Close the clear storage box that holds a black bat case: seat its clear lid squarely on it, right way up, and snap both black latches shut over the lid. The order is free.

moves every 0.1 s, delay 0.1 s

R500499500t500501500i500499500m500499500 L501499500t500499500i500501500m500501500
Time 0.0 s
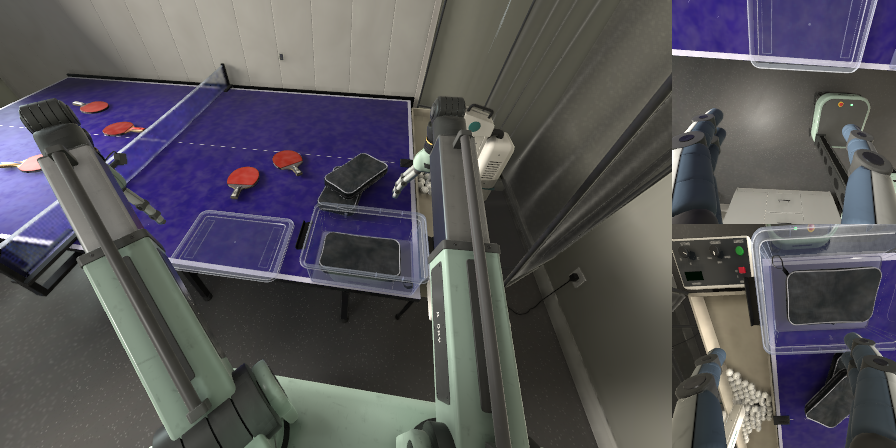C549 R562629395500600500401500516126t500425646i512574647m488574647e559574371 L375616363500600500599500485126t500575645i512426647m488426647e389565345

R494499500502505500500t500512500i500488500m500488500 L499500504502500500500t500488500i500512500m500512500
R484499501504514500500 L496501510505500499500i500512500m500512500
R471499501507524500500t500511499i500489499m500489499 L493502516508500499500t500489500i500511500m500511500
R459498502509532501500t500507499i500490499m500490499 L491502521510500498500t500492499i500510499m500510499
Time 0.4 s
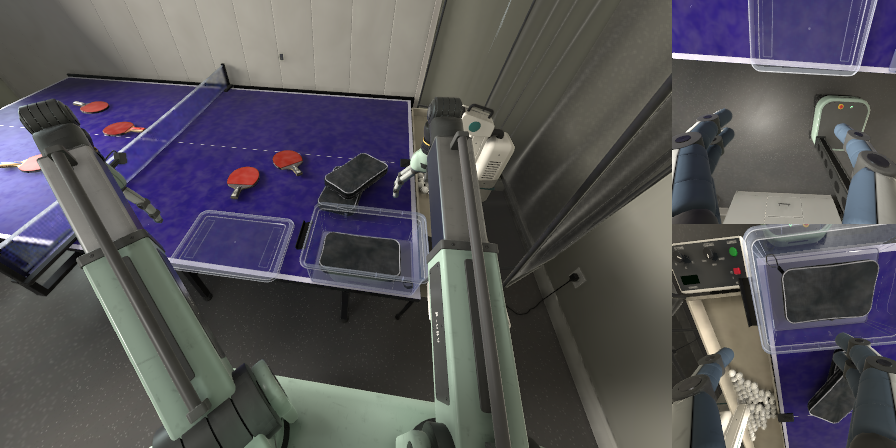C549 R559629395500600502403500524110t500436646i512563647m488563647e557574371 L374617365501600503599500485111t500565646i512437647m488437647e389565345

R452498502511538502500t500506500i500489500m500489500 L490502523511500498500t500494500i500511500m500511500
R449497502512541503500t500506500i500488500m500488500 L490503524511500498500t500494500i500511500m500511500
R448497502512542505500t500506500i500488500m500488500 L490503524511500499500t500494500i500512500m500512500
R448497502513542506500t500507500i500488500m500488500 L490503524511500499500t500493500i500512500m500512500
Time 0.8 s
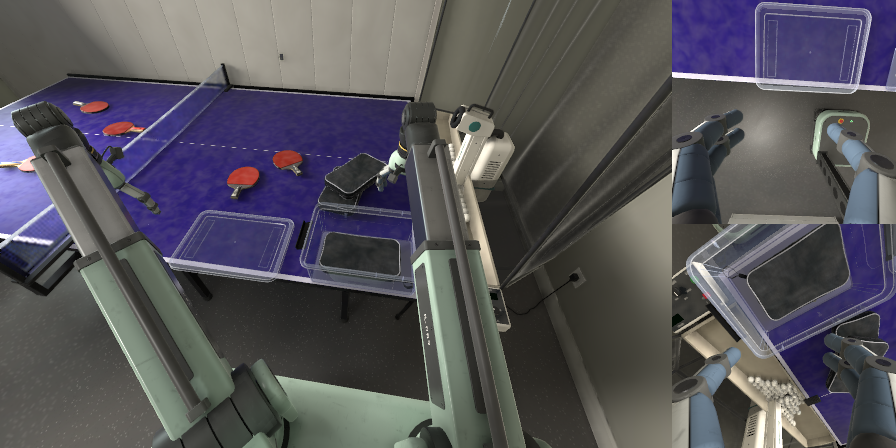C549 R546628397502599512418495557093t500442646i512552647m488552647e545575365 L371618372503599513599499484094t500558646i512447647m488447647e385566346

R447498503513542508500t500508500i500488500m500488500 L490503523511500498500t500492500i500512500m500512500
R447498503513542509500t500509500i500488500m500488500 L490503523511500498500t500492500i500512500m500512500
R447498502513542511500t500509500i500488500m500488500 L490503523512500498500t500491500i500512500m500512500
R447498502514541512500t500509500i500488500m500488500 L491503524512500499500t500491500i500512500m500512500
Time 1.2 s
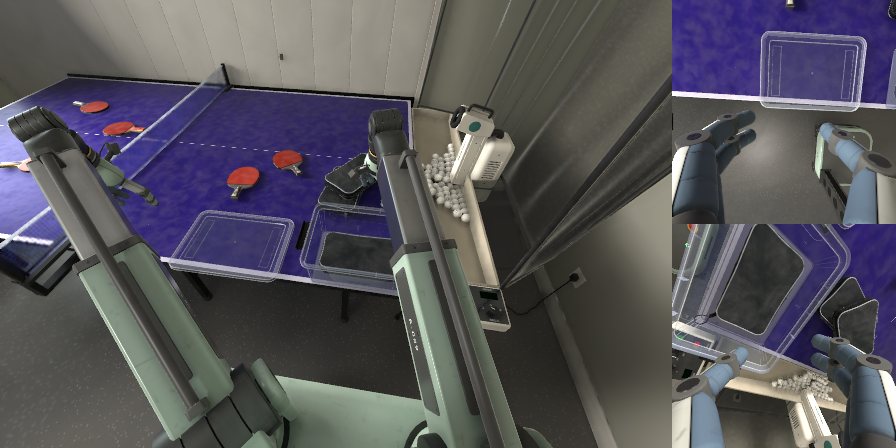C549 R526628398504596527459477588067t500452646i512537647m488537647e529576359 L367619381505596527599499484069t500548646i512463647m488463647e381568347

R448498502514540514500t500509500i500488500m500488500 L491503524512500499500t500491500i500512500m500512500
R448498502514540515500t500511500i500490500m500490500 L490503524511499498500t500489500i500511500m500511500
R448498503514539516500t500512500i500495500m500495500 L490503524511499498500t500488500i500505500m500505500
R447498503514539517500t500512500i500496500m500496500 L490504524511500498500t500488500i500504500m500504500
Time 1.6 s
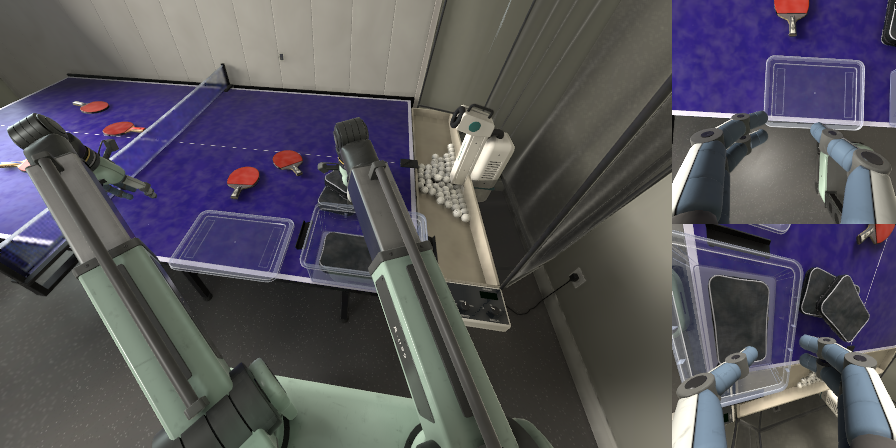C549 R509627399506592540506460591043t500464646i512524647m488524647e514578353 L364621389507592539599499485044t500537646i512476647m488476647e377571348

R447498503515538519500t500512500 L491504524511500499500t500487500
R448499502515538520500t500504499i500495499m500495499 L491503524512500499500t500496499i500506499m500506499
R448499502515537521500t500514495i500487496m500487496 L491503524512500498500t500486495i500513496m500513496
R448498502515536523500t500506498i500496499m500496499 L490503524511500498500t500494498i500504499m500504499
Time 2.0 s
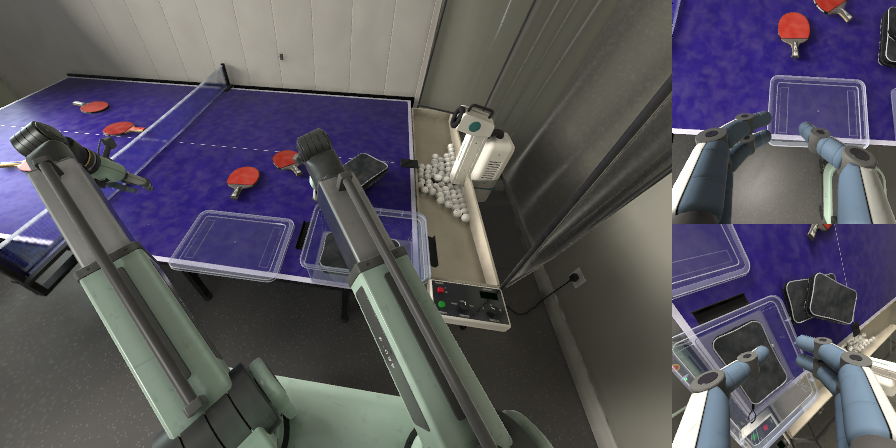C549 R494627401508586550546452575029t500475646i512521647m488521647e499580348 L361622397508587549599499485029t500525646i512479647m488479647e373575350

R447498503515535524500t500513496i500492497m500492497 L490503524511500498500t500486496i500508498m500508498
R448499503515534525500t500496503i500507502m500507502 L490504524511500499500t500504502i500493502m500493502
R448499503516533526500 L491504523511500499500t500505503
R448498502516532527500t500493503 L491503523512499498500
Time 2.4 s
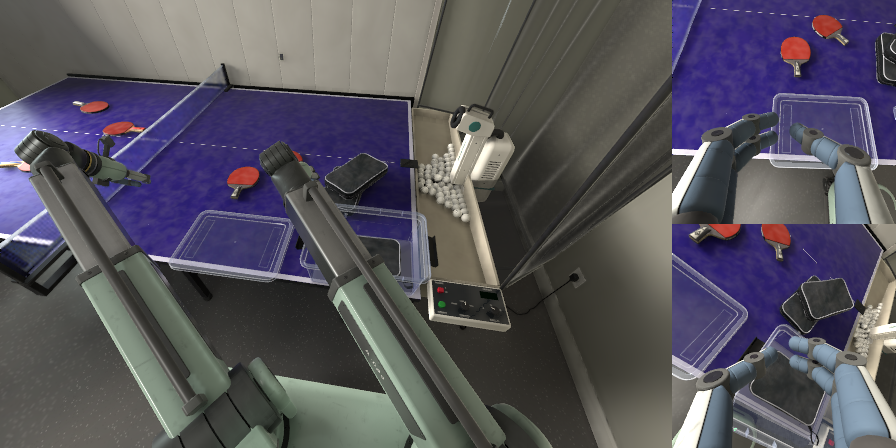C549 R474626402510578562585461536015t500483644i512515645m488515645e484584344 L358623406511579560599499484015t500517643i512484645m488484645e369580352

R449498502516531527500 L491503524512499498500
R451499502515529527500 L491503524511500498500t500501500
R458498502513524524500 L491503523511500499500
R468499502510518520500 L492503521510500499500
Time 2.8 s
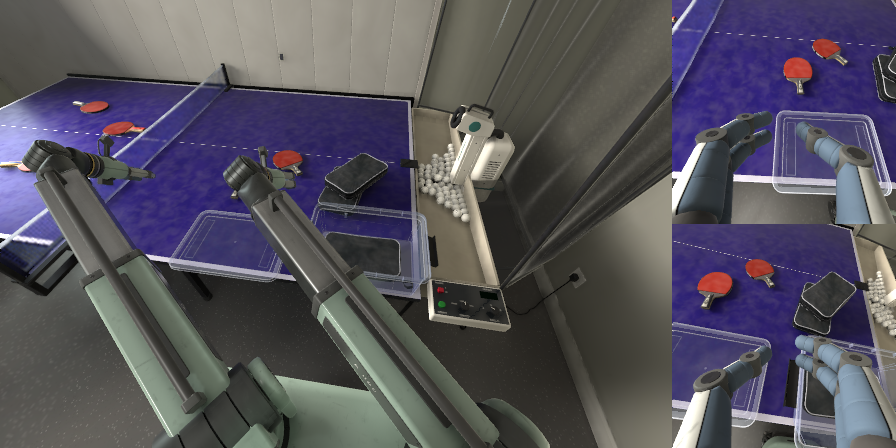C549 R457626404511569572599486498026t500478645i512521646m488521646e468588341 L354625414512570570599498484026t500522646i512479646m488479646e365585354

R479499501507511513500 L494502516508500499500
R490499500504506507500
hold
L501499501
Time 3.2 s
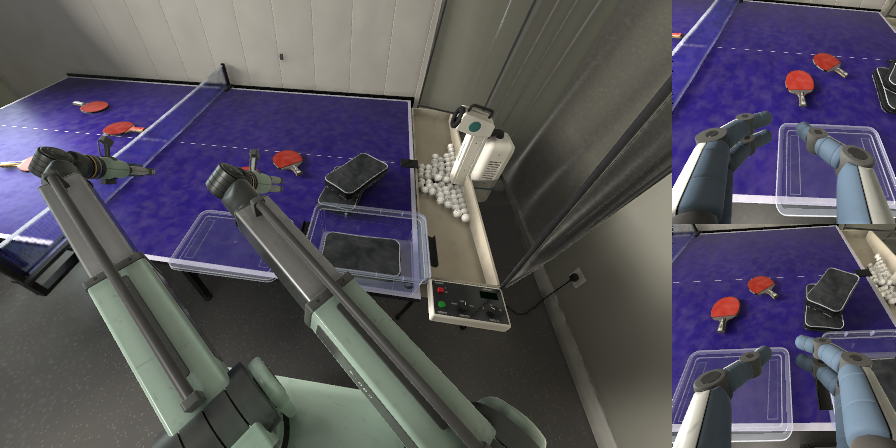C549 R450626404511564576599501485026t500478645i512521646m488521646e460590340 L352626419513564575599499484026t500522645i512479646m488479646e362590356

R501499500
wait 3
R503498500 L503498500
L503497500
hold
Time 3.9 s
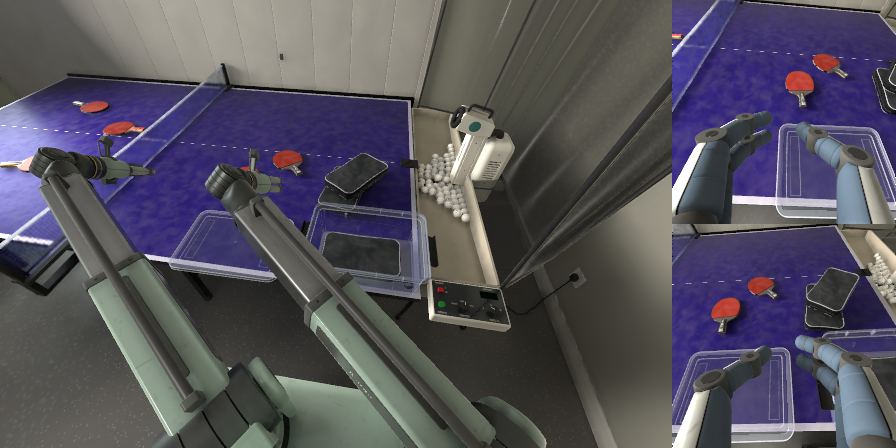C549 R450626404511564576599501484026t500478645i512521646m488521646e460590339 L352626419513564576599499484026t500522645i512479646m488479646e362590356

hold
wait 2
R501501500 L501501500
R501505500e501506500 L501505500e500506500
R501511500e500512501 L501510500e500512500
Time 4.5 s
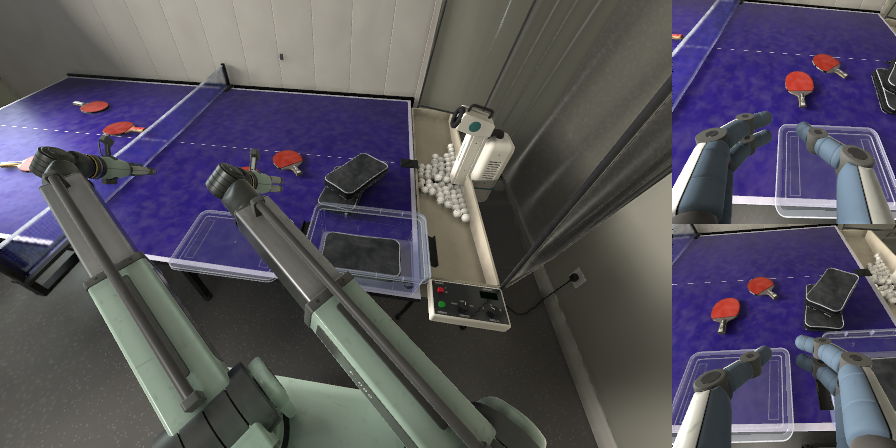C549 R450625404511564576599501484026t500478645i512521646m488521646e460590340 L352625420513564576599499484026t500522645i512479646m488479646e362590356

R502516500e501517500 L501516500e500517500
R502520500e501521500 L501520500e501521500
R502526500e501527500 L502526500e501527500
R501531500e500531500 L502530500e501531500
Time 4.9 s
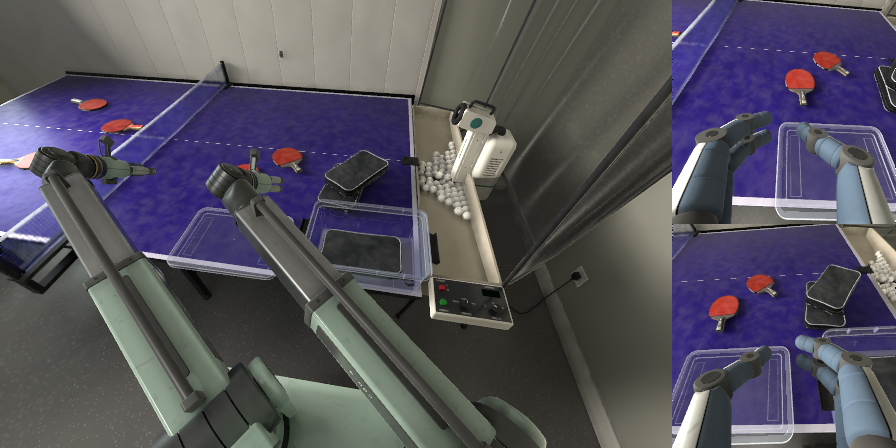C548 R452628405511564576599501485026t500478645i512521646m488521646e463593341 L354628420513564576599499485026t500522645i512479646m488479646e365592357

R501532500e500532500 L501531500e501532500
R501531500e500531500 L501530500e500531500
R501528500e500528500 L501527499e500528499
R501523500e500524500 L501522499e500524499
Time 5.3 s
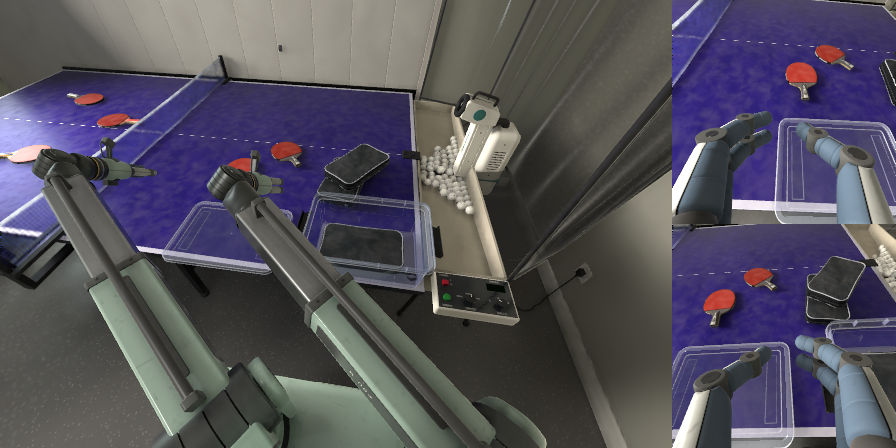C549 R452635403511564576599501484026t500478645i512521646m488521646e462599338 L355635418513564576599499484026t500522645i512479646m488479646e365599355

R501524500e500525500 L501524500e500525500
R501525499e500525500 L501524500e501526500
R501525499e500526500 L501524500e500526500
R501526500e500527500 L501525500e500527500
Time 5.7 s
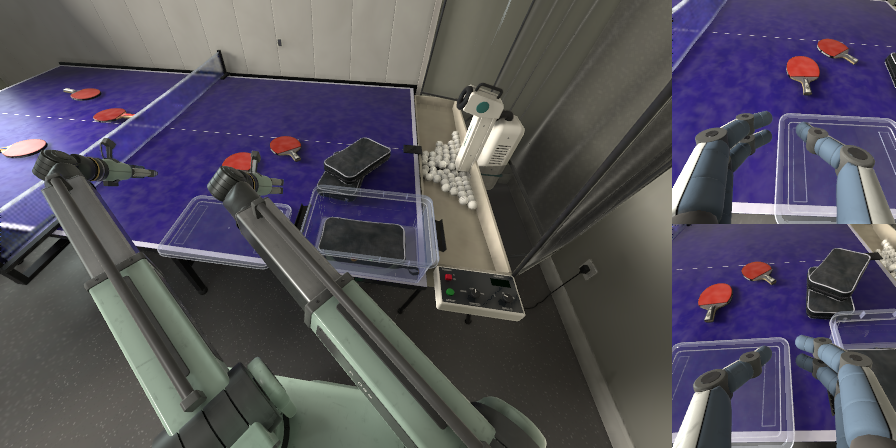C548 R451632406511564576599501485026t500478645i512521646m488521646e461597342 L353632421513564576599499485026t500522645i512479646m488479646e363596357

R501527500e500528500 L501526500e500528500
R501528500e500529500 L501528500e500529500
R501527500e500528500 L501527500e501528500
R501527500e500528500 L501527500e501529500
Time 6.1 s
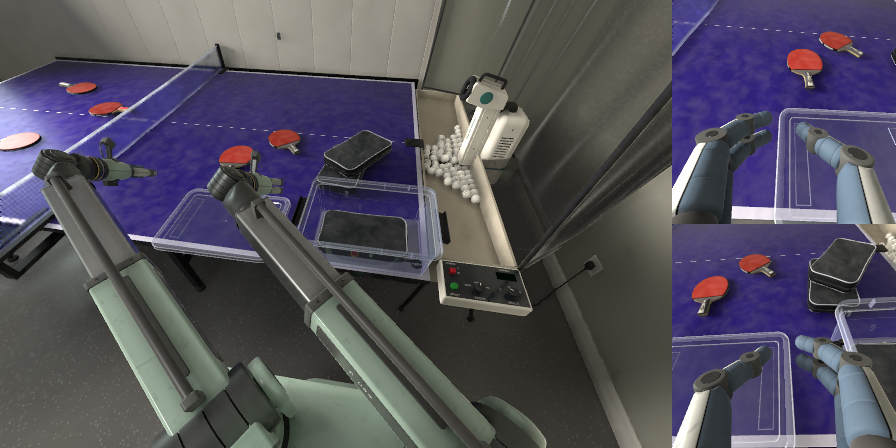C549 R449632406511564576599501485026t500478645i512521646m488521646e460596342 L352632421512564576599499485026t500522645i512479646m488479646e362596357

R501528500e500529500 L501527500e501529500
R501528500e501529500 L501528500e501529500
R501528500e501529500 L501528500e501529500
R501530500e501530500 L501529500e501531500
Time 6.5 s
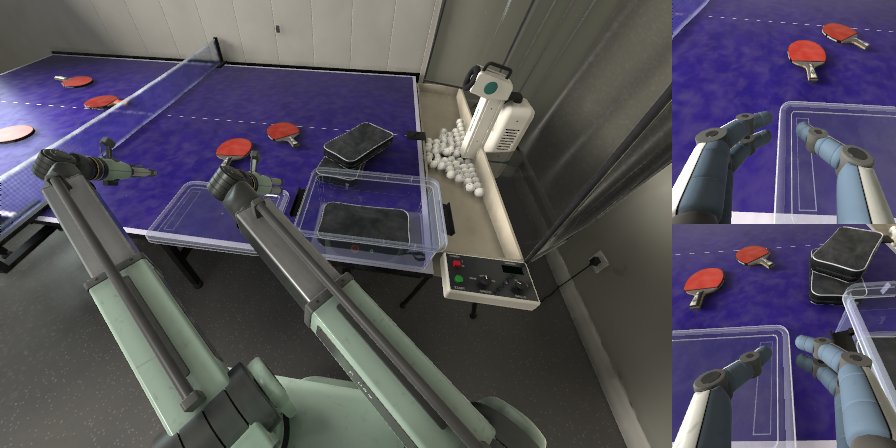C548 R449629406511564576599501485026t500478645i512521646m488521646e459593341 L351629421513564576599499485026t500522645i512479646m488479646e361593358

R501529500e501530500 L501528500e501530499
R501529500e501530500 L501529499e501530499
R501529500e501530500 L501528499e501530499
R501529499e501530500 L501529500e501530500
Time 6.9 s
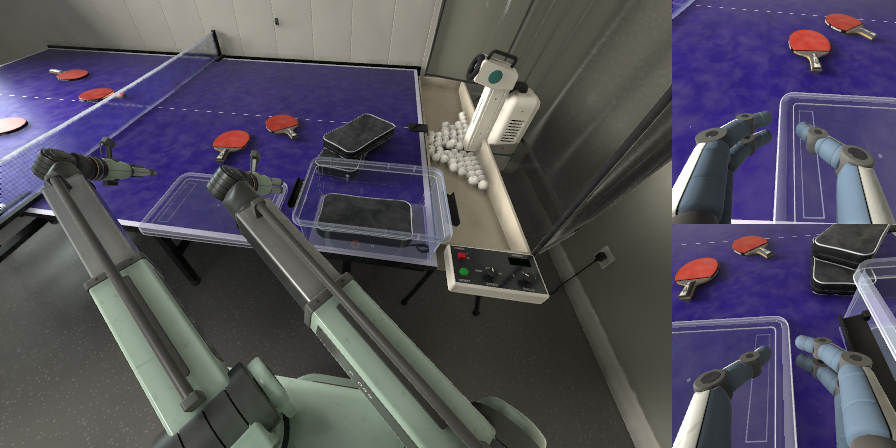C548 R450631404510564576599501485026t500478645i512521646m488521646e461595340 L352631418512564576599499485026t500522645i512479646m488479646e363595355

R501529499e501530500 L501528500e501530500
R501529500e501530500 L501528500e501530500
R501528500e500529500 L501528500e501529500
R501526500e500527500 L501526500e501527500
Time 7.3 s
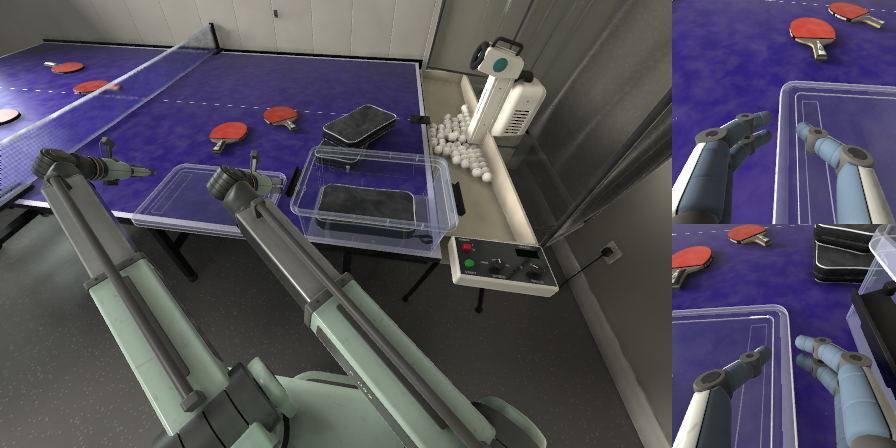C549 R455634403511564576599501485026t500478645i512521646m488521646e465598338 L357634417512564576599499485026t500522645i512479646m488479646e367598354

R501522500e500524500 L501522500e500524500
R501517500e500519500 L501516500e500518500
R501512500 L501511500
hold
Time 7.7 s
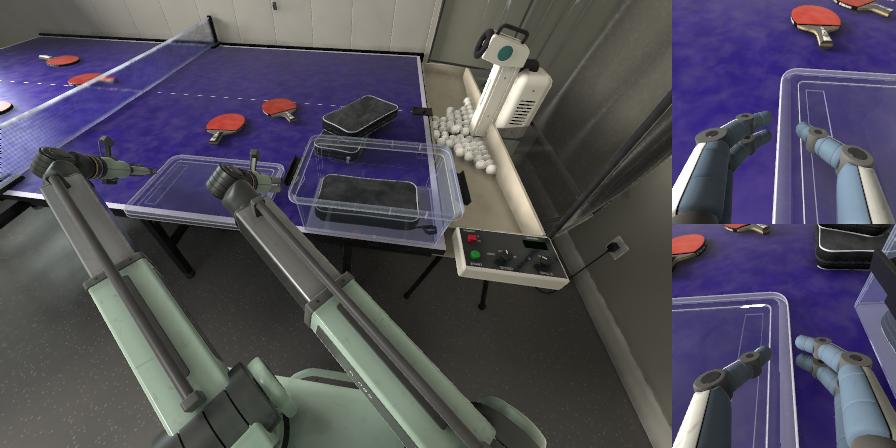C548 R450630405511564576599501485026t500478645i512521646m488521646e460594341 L352629420513564576599499485026t500522645i512479646m488479646e363594357

hold
hold
hold
hold
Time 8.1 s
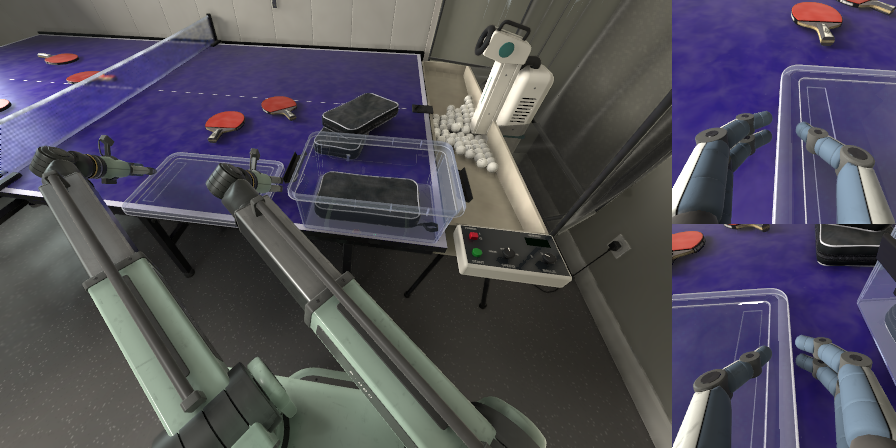C548 R450628405510564576599501486026t500478645i512521646m488521646e460593340 L351628419512564576599499486026t500522645i512479646m488479646e362592355

L501500500
R501501499 L502501499
R502503499500500501500 L502503499
R502504499 L502504499
R502505499 L501505499
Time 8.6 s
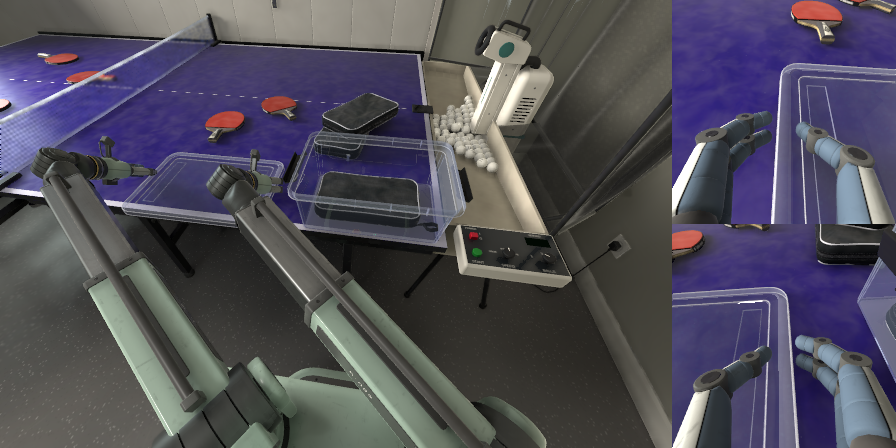C548 R450629405510564576599501486026t500478645i512521646m488521646e460593340 L352629419512564576599499486026t500522645i512479646m488479646e363593355

R501506499 L501506500
R501506500 L501506500
R501506500 L501506500
R501506500 L501505500
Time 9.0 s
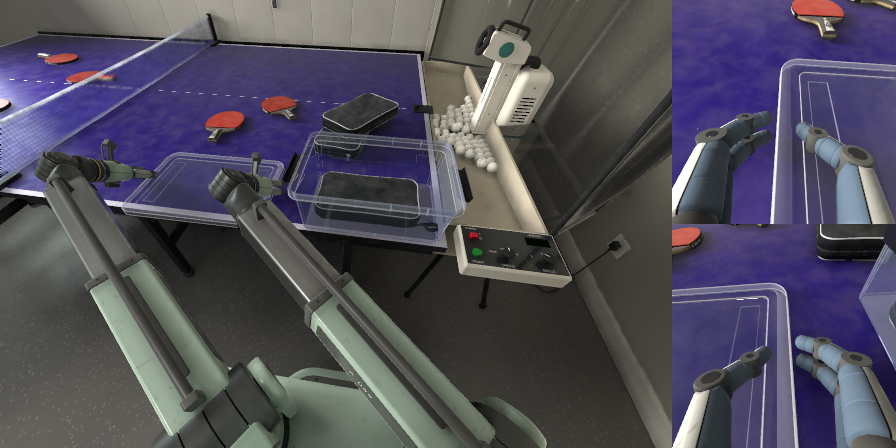C548 R450631404510564576599502486026t500478645i512521646m488521646e461595340 L352631419512564576599499486026t500522645i512479646m488479646e363595355

R501506500 L501505500
R501506500 L501505500
L501504500
R501499500 L501498500
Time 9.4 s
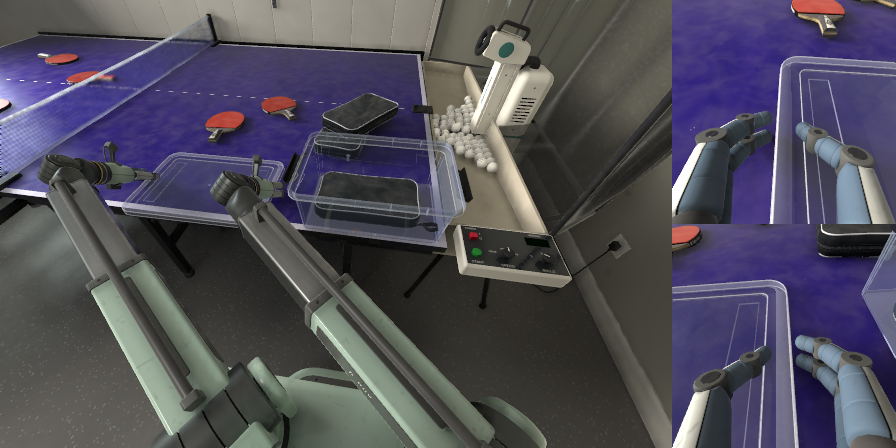C548 R450633405510564576599502486026t500478645i512521646m488521646e461597340 L352633419512564576599499486026t500522645i512479646m488479646e363596355

L500498500
Lt500501501
hold
hold
Lt500501500
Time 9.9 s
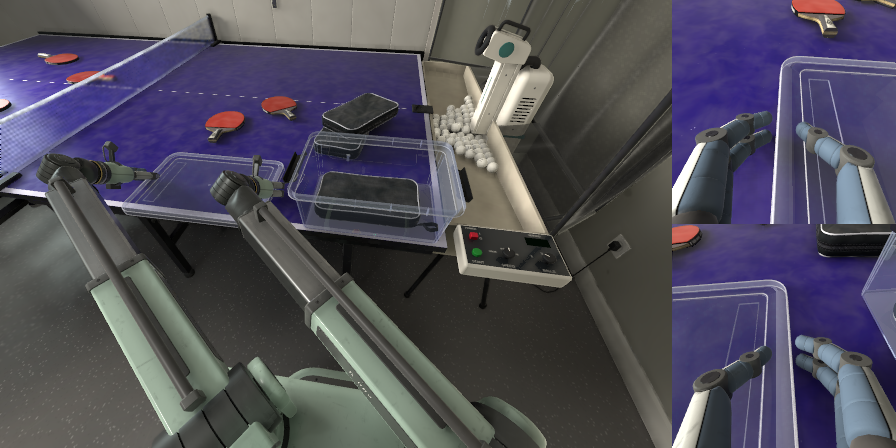C548 R450632404510564576599502486026t500478645i512521646m488521646e461597340 L352632419512564576599499486026t500522646i512479646m488479646e363596355

Rt500505500i500496500m500496500 Lt500494500i500504500m500504500
R500499500 L502499500
Ri500496500m500496500 Li500505500m500505500
R499499500t500505500i500496500m500496500 L502499500t500494500i500505500m500505500
Rt500505500i500496500m500496500 L502499500t500494500i500505500m500505500
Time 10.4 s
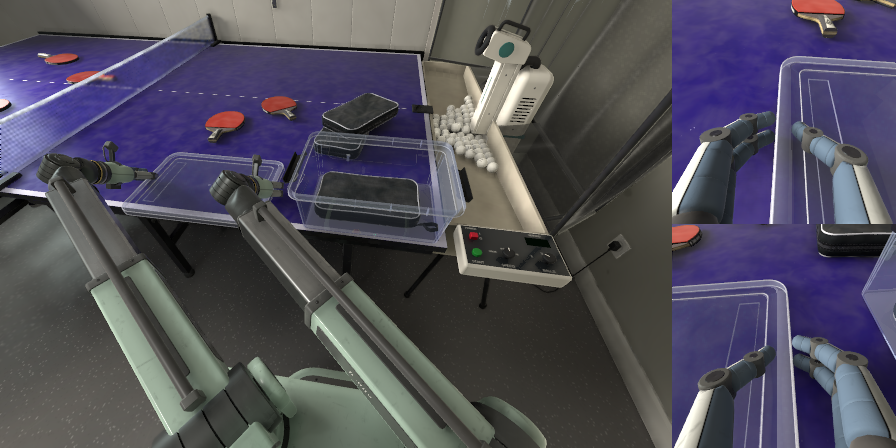C548 R450632404510564576599502486018t500482645i512517646m488517646e461596340 L352632419512564576599499486017t500517646i512483646m488483646e363596355

R499499500t500505500i500496500m500501500 L503499500t500494500i500505500m500499500
Rt500505500i500495500 Lt500494500i500505500m500499500
R499499501t500505500m500500499 L503499500t500494499i500505500
R499499501t500505500i500495500m500499500 Lt500494499i500505500
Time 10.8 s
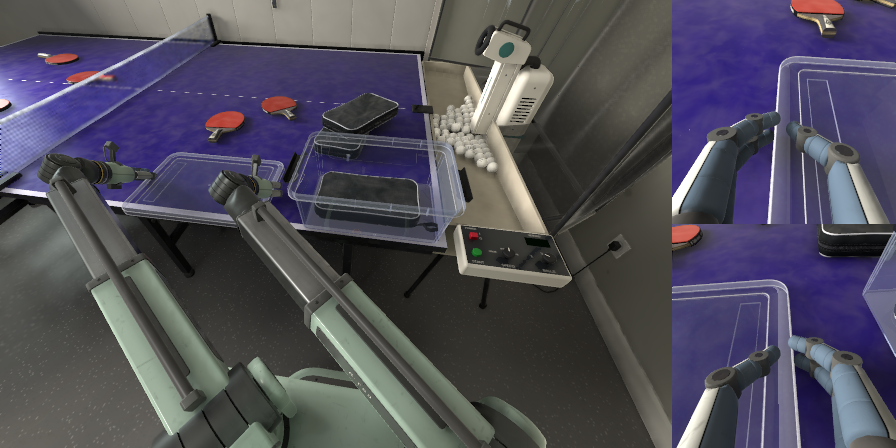C548 R449632404510564576599502486010t500488645i512512646m488519647e460596340 L352632418512564576599499486008t500511646i512489647m488482647e363596355

Rt500505500i500495500m500499500 Lt500499499i500505500
Rt500505500i500495500m500499500 Li500505500
Rt500499500i500495500 Lt500493497i500504498m500507498
Rt500506497i500496498m500493498 Lt500480490i500512493m500517494
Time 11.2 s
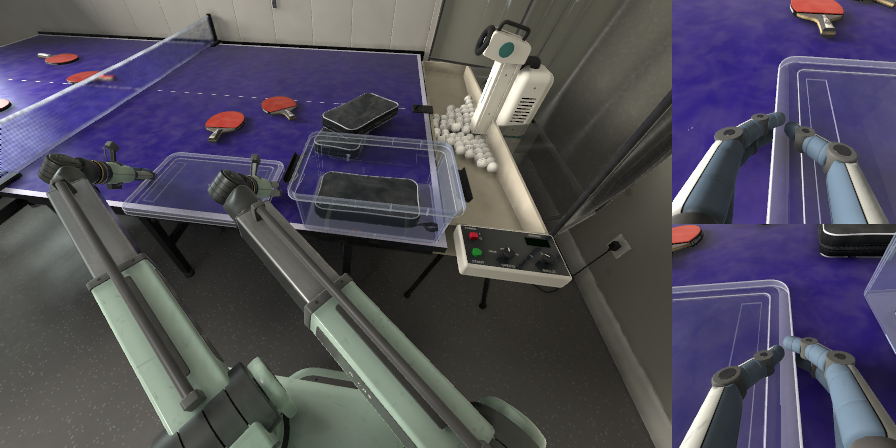C548 R449632405510564576599502486004t500492646i512507647m488520647e460596340 L353632418512564576599499486005t500509645i512494647m488481647e363596355

R501500500t500518490i500488494m500483494 Lt500471482i500519488m500525489
Rt500528481i500481488m500474488 Lt500472480i500519488m500527487
Rt500524484i500484490m500477490
Rt500524483i500483490m500475489 Lt500474482i500516491
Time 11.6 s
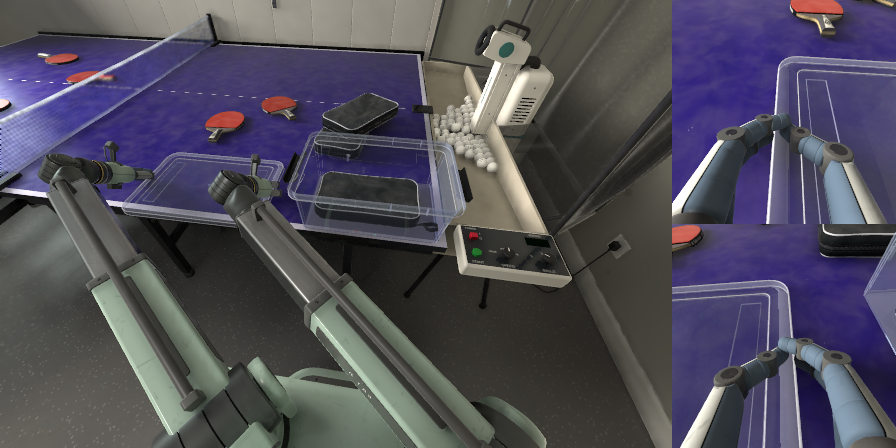C548 R449632405510564576599502486000t500497643i512501644m488518646e460596340 L353632418512564576599499485000t500503643i512500643m488483647e363596355

Rt500525482i500484490m500474488 L501500500
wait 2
R501491500i500484491 L500491500
R501481500 L500481500
R501465500 L500465500500499500500
R501452500 L501451499
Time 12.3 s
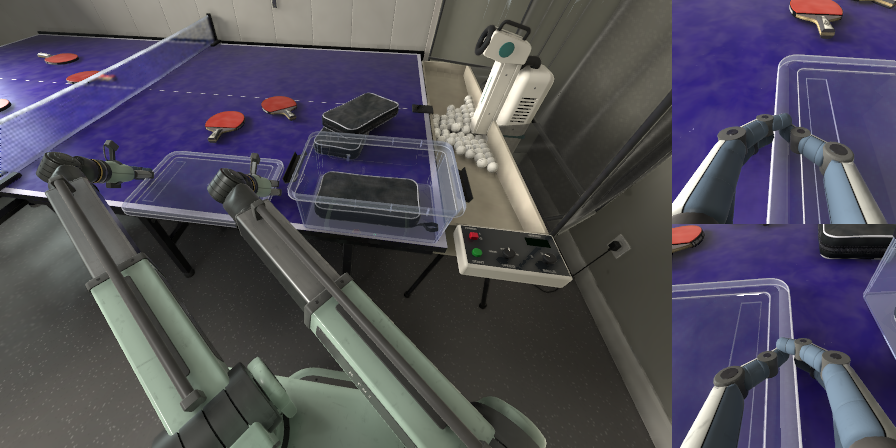C548 R449630405510564576599502486000t500497643i512500643m488518646e460595340 L353631418512564576599499485000t500503643i512500643m488483647e363594355

R502441500 L501440499
R502434500 L501433500
R502430500 L500430500
R503429499 L502429500
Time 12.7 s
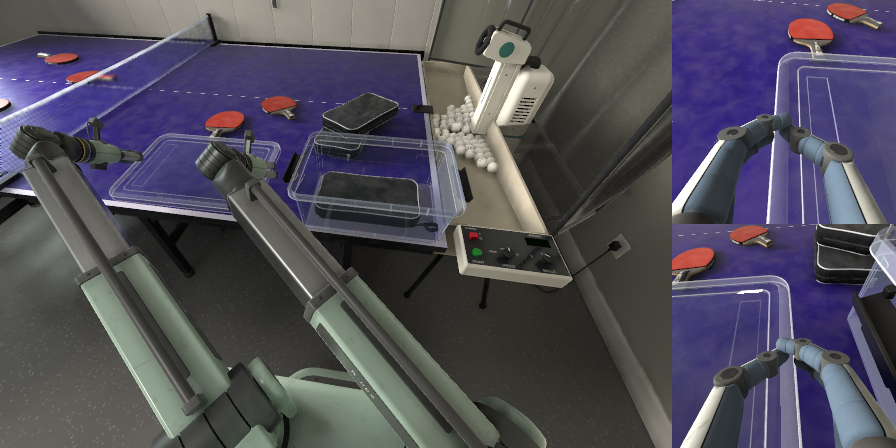C548 R449616405509564576599502486000t500497643i512500643m488518646e460580341 L353616418512564576599499486000t500503643i512500643m488483647e363580355

R512433498 L511432498
R525439496 L524439496
R542456493 L541455493
R556473490 L555472491
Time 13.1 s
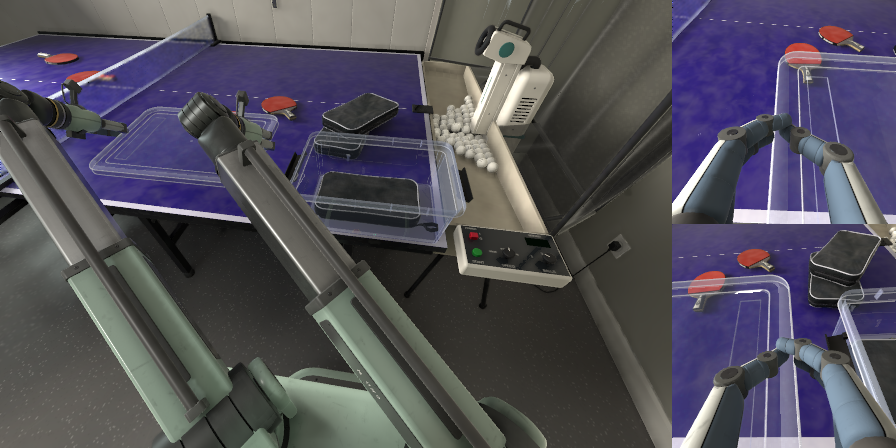C548 R452592404509565576599502486000t500497643i512500643m488517646e462562341 L356592418512564575599499485000t500503643i512500643m488483647e365561355

R565487488 L564487490
R569495488t500526482 L568495489
R570497488 L570498489
R571499488 L571499489
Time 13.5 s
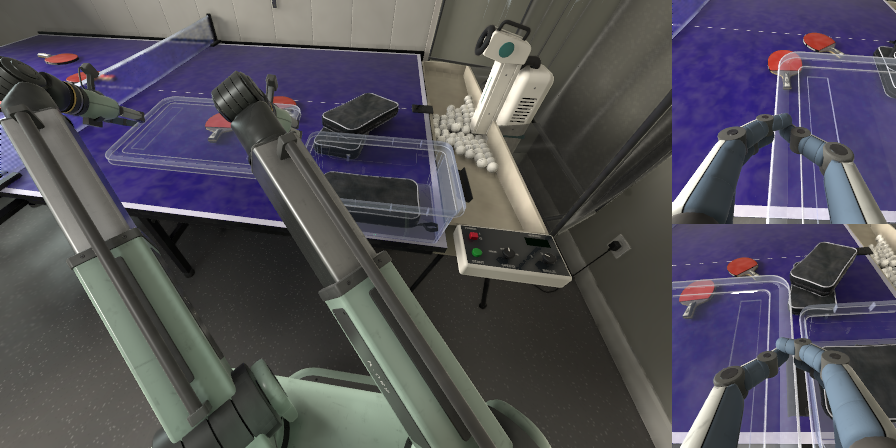C548 R471585401509564576599502487000t500497643i512500643m488517646e479557337 L374585415512564576599499486000t500503643i512500643m488483647e382556352

R571499488 L571499489
R571499488 L570500489
R571499487 L570500489
R571499487 L570500489500500500500
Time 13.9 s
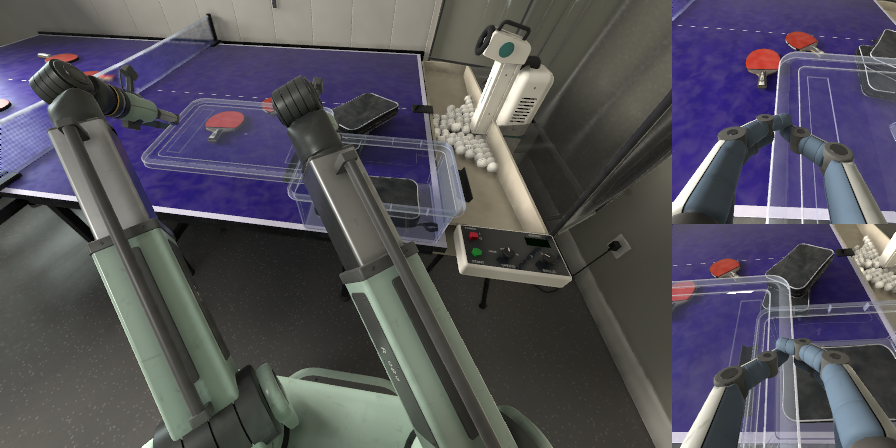C548 R493585397509564576599502487000t500497643i512500643m488517646e499558332 L397585412512564576599499486000t500503643i512500643m488483647e403557347

R571499487 L570500489
R571499488 L570499489
R570499488500502499500 L570500489
R570499488 L570500489
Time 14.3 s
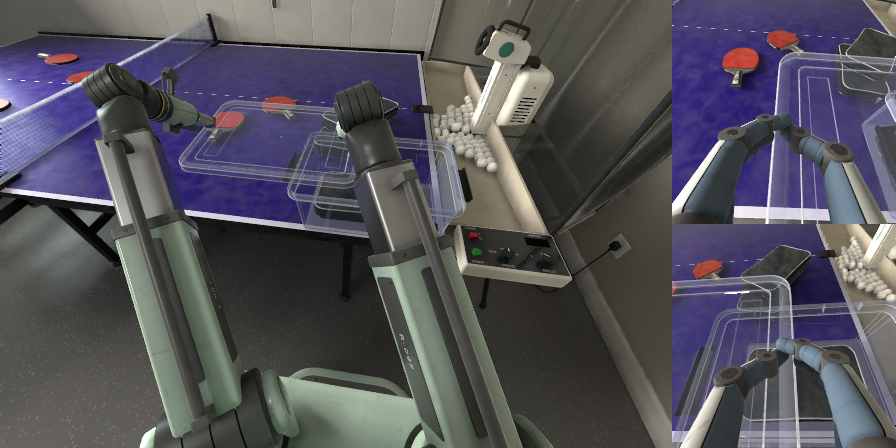C548 R516585393509564576599502487000t500497643i512500643m488517646e518559327 L420585409512564576599499485000t500503643i512500643m488483647e422558343

R570499488 L569500489
R571499488 L569500489
R571499488 L569499489
R570499487 L569500489
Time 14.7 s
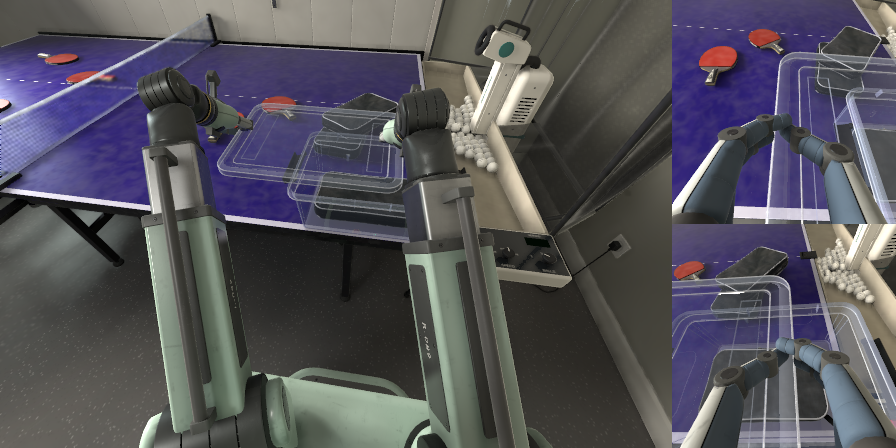C548 R536585390510564576599502486000t500497643i512500643m488517646e536560323 L440585406512564576599499485000t500503643i512500643m488483647e441559339

R568502488 L567502489
R563506489 L562506490
R552514491 L551514492
R540520493 L539521494
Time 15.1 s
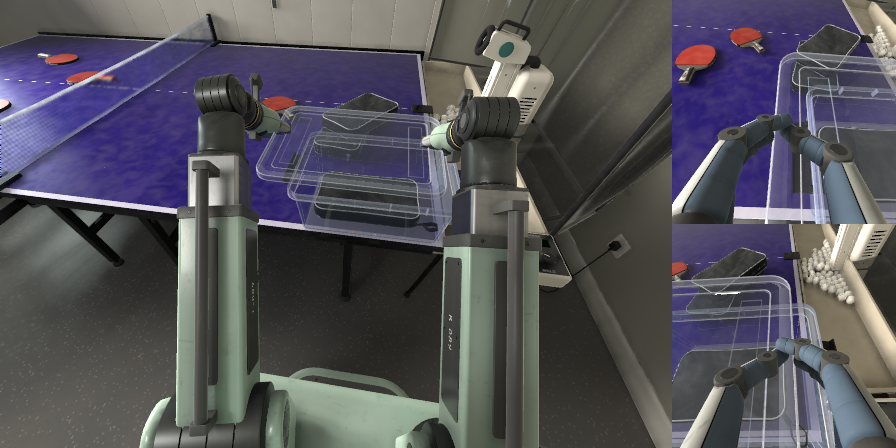C549 R560587386510564576599502485000t500497643i512500643m488517646e552562320 L465586402512564576599499485000t500503643i512500643m488483647e458561336

R528523496 L527524496
R519520497 L518522497
R511513499 L510515498
hold
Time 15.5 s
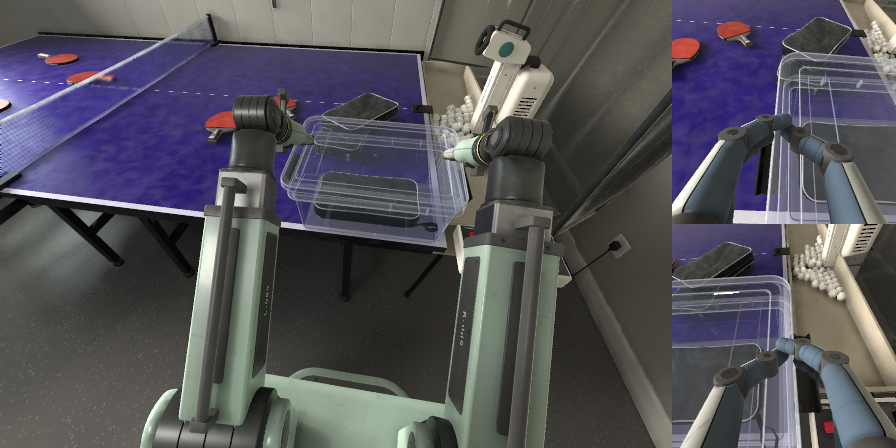C549 R571594384510564576599502485000t500497643i512500643m488517646e560568317 L476593401512564576599499485000t500503643i512500643m488483647e466567334

R502502500
hold
hold
L498500500500500500500
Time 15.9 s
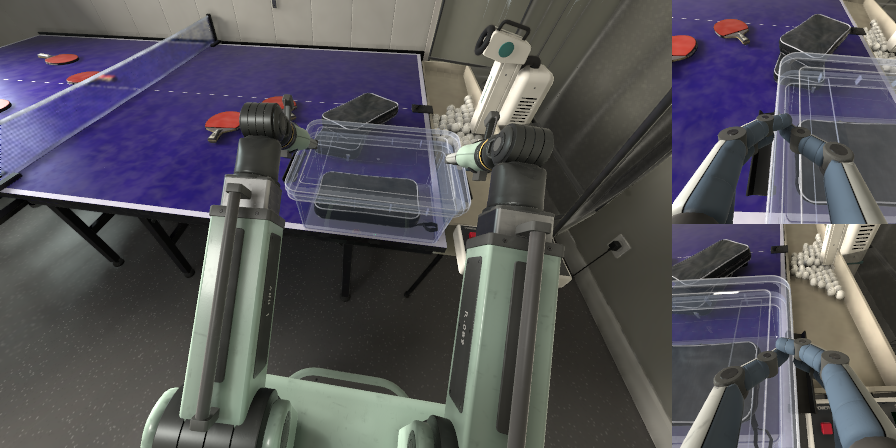C549 R573596384510564576599501485000t500497643i512500643m488517646e561570317 L477595400513564576599499484000t500503643i512500643m488483647e467569333

hold
hold
hold
R499500502499501500500 L498501501499499500500
R499501503497500501500 L498503501497498500500
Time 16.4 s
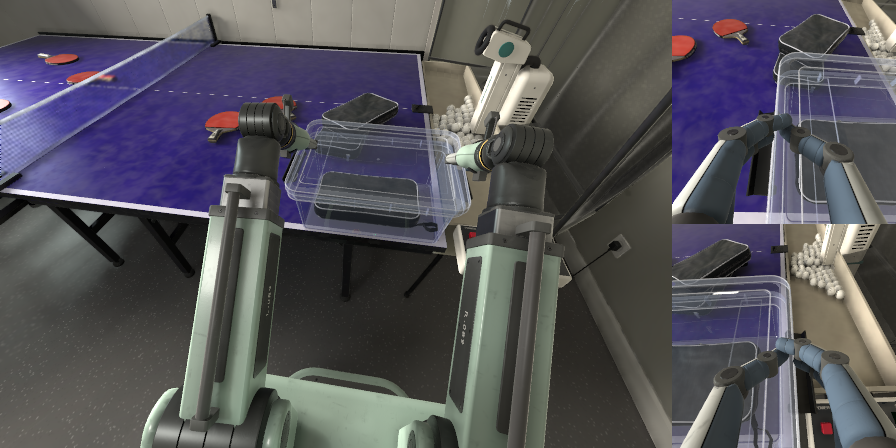C549 R573596384510564576599501485000t500497643i512500643m488517646e561570317 L477595400513564575599499484000t500503643i512500643m488483647e467569333

R499502504496500501500 L497504501496498501500
R499503505495499501500 L497505500495498501500
R498504505495500500500 L497505500495498501500
R499505503497500500500 L497506500
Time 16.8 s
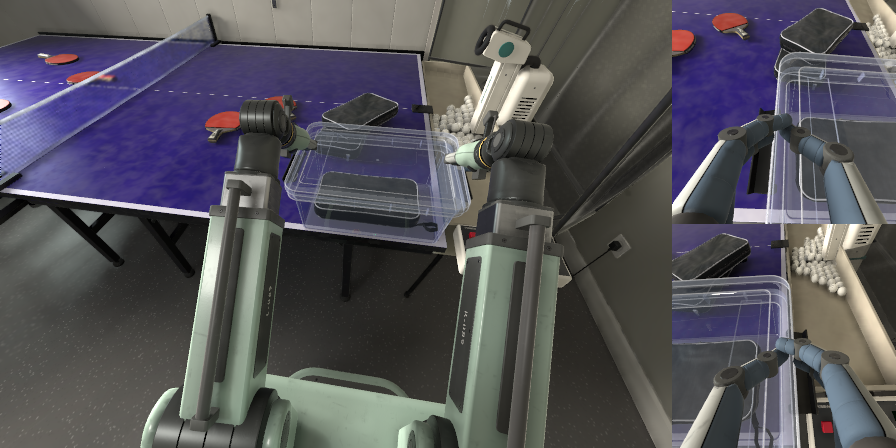C549 R573596385509567574599502486000t500497643i512500643m488517646e562569319 L477596400512567573599498485000t500503643i512500643m488483647e467568335

R499506502 L498507500
R500506501 L498508500
R500507501 L498508501
R500507501 L498508501
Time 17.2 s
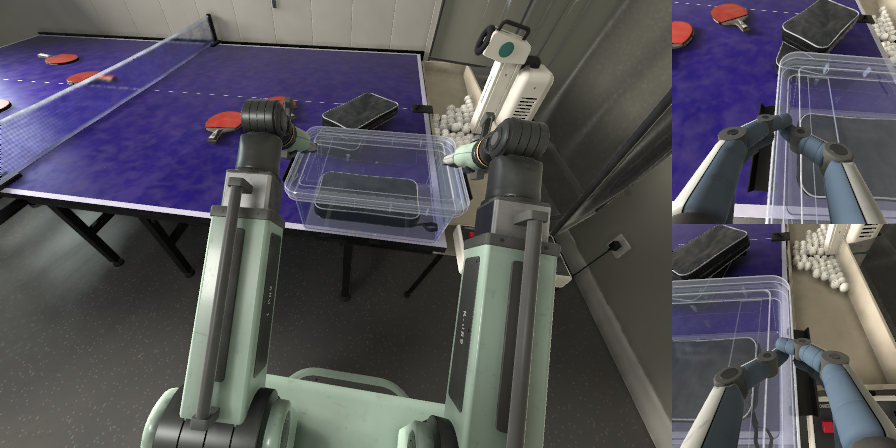C549 R572598385509569572599501486000t500497643i512500643m488517646e562569321 L476598400512569571599498486000t500503643i512500643m488483647e467569336

R499506501 L498506500
L498504500
hold
R500499501 L500499501500500500500
